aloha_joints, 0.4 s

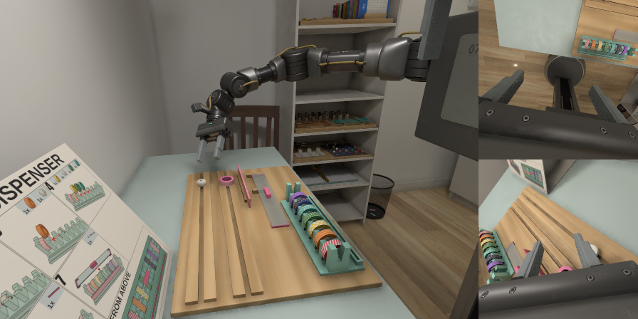R joints 91 47 -107 69 -34 43 -101, 665 -288 121, 21 76 -62, 83 -47 -30, 52. L joints 158 25 -117 123 -60 53 -173, 365 174 391, 0 0 -100, 0 -100 0, 110. Torso joints 703. Camera 607 422 389, -4 -93 -37, -100 6 -4
[2.754, 0.437, -2.044, 2.139, -1.040, 0.929, -3.011, 1.00, 1.584, 0.813, -1.859, 1.207, -0.586, 0.744, -1.756, 0.48, 0.703]

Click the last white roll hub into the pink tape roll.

[2.755, 0.438, -2.043, 2.142, -1.039, 0.930, -3.008, 1.00, 1.520, 0.666, -2.017, 0.840, -0.396, 1.060, -2.164, 0.48, 0.704]
